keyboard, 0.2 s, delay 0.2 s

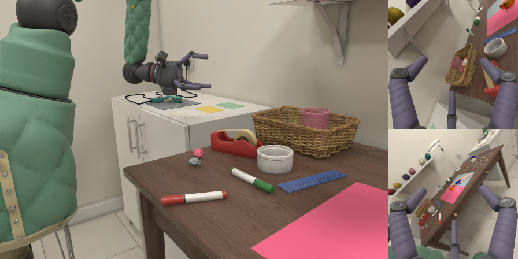R -323 4 207, 100 9 -3, -4 10 -99, 102. L 32 102 917, 94 7 -35, -35 40 -85, 102. Camera 321, -1 27 96, 100 4 0

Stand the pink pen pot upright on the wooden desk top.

L> d24 f5 s1 k4 q2 j3 x40
